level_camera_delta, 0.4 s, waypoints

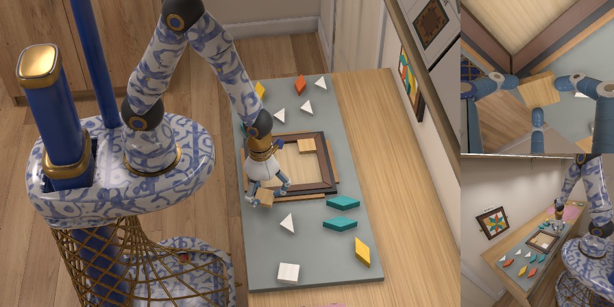R -4 1364 1186, 2 100 -5, 43 -5 -90, 52, tips 0 -36 139, 29 17 136, -29 17 136. Base. Camera 2230, -5 71 70, 100 7 0

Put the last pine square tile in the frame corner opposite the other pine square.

R512501548501578500485t500504499i497498498m503496498 B500500500
